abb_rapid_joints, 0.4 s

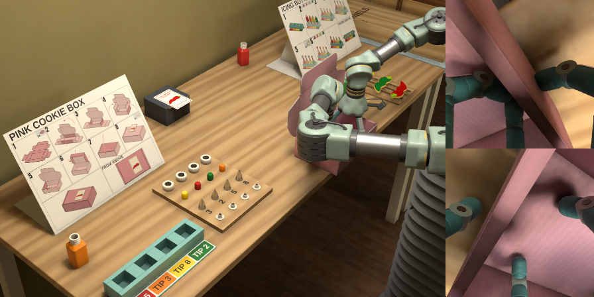R joints 102 6 -121 83 -94 76 130, 520 -11 18, 0 -2 -100, -14 99 -2, 82, tips 0 -49 147, 43 24 147, -42 24 146. L joints 83 36 -89 99 -133 110 126, 504 181 21, 0 5 -100, -14 99 5, 17, tips 0 23 130, 8 -11 127, -8 -11 127. Torso joints 308. Base. Camera -359 1406 1123, 59 -56 -59, -68 -73 1
T_ROB_R: MoveAbsJ [102.1,6.3,-120.9,82.9,-94.4,75.5,130.4], vmax, fine, tool0;
T_ROB_R: g_MoveTo 82.1;
T_ROB_R: Set_thumb [0.0,-48.9,146.9];
T_ROB_R: Set_index [43.2,24.3,146.8];
T_ROB_R: Set_middle [-42.4,23.7,146.5];
T_ROB_L: MoveAbsJ [82.8,35.7,-89.2,99.3,-133.2,109.9,126.2], vmax, fine, tool0;
T_ROB_L: g_MoveTo 17.2;
T_ROB_L: Set_thumb [0.0,23.0,130.5];
T_ROB_L: Set_index [8.1,-10.8,127.0];
T_ROB_L: Set_middle [-7.9,-10.8,127.1];
Set_torso [308.3];
Set_base [0.0,0.0,0.0];

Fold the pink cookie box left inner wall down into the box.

T_ROB_R: MoveAbsJ [101.7,5.8,-121.7,83.0,-95.2,75.3,131.3], vmax, fine, tool0;
T_ROB_R: g_MoveTo 82.3;
T_ROB_R: Set_thumb [0.0,-48.1,146.5];
T_ROB_R: Set_index [43.7,23.6,147.8];
T_ROB_R: Set_middle [-42.6,22.8,146.6];
T_ROB_L: MoveAbsJ [82.9,36.1,-89.3,99.4,-133.1,110.2,125.9], vmax, fine, tool0;
T_ROB_L: g_MoveTo 0.0;
T_ROB_L: Set_thumb [0.0,6.1,122.6];
T_ROB_L: Set_index [-5.1,3.2,117.4];
T_ROB_L: Set_middle [5.1,3.2,117.4];
Set_base [-0.1,0.0,0.0];
